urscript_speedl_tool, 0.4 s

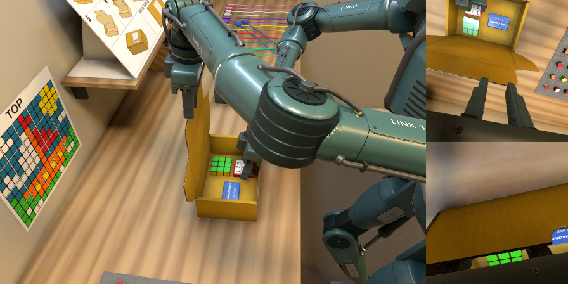R 43 756 681, -26 96 3, -13 0 -99, 58. L -76 457 584, -9 100 2, -14 1 -99, 26. Base. Camera 1553, -4 69 72, 100 6 0

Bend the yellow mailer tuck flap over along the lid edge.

speedl(in_tool([0.000, 0.000, 0.000, 0.00, 0.00, 0.00]), a=5) # right
rq_move(125) # right
speedl(in_tool([-0.017, 0.014, 0.055, -0.02, 0.09, 0.02]), a=5) # left
rq_move(254) # left
set_base([0.000, 0.000, 0.000])
